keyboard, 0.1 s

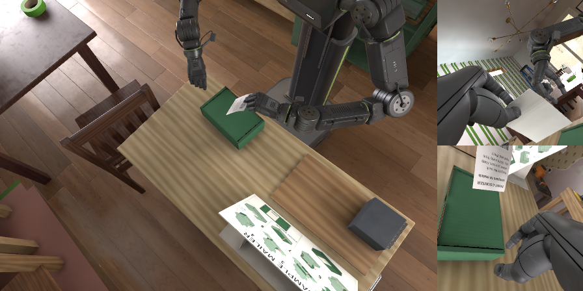R -157 927 639, 0 100 1, 14 1 -99, 15, tips 13 20 105, 13 58 106, 6 37 62, -8 34 56, -18 33 50. L 0 870 514, -75 58 31, 53 81 -24, 0, tips 14 -36 103, 14 -44 105, 6 -38 53, -8 -36 47, -18 -35 43. Base. Camera 1071, -10 92 38, 99 11 0

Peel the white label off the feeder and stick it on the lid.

R> a1 s2 q1 x1 L> a2 q5 j1
